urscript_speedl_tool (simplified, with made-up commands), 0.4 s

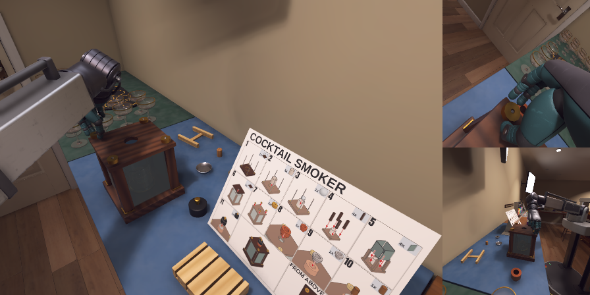R -379 376 641, 1 100 0, -82 0 58, 34, tips 15 23 121, 24 72 123, 6 72 123, -8 32 77, -18 32 70. Base. Camera 1457, -1 56 83, 100 2 0

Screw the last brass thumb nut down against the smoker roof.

speedl(in_tool([0.002, 0.000, 0.000, -0.01, 0.00, -0.01]), a=5)
rq_move(181)
set_thumb([0.000, 0.010, 0.000])
set_index([0.000, -0.009, 0.000])
set_middle([0.000, -0.009, 0.000])
set_ring([0.000, 0.000, 0.000])
set_little([0.000, 0.000, 0.000])
set_base([0.000, 0.000, 0.000])
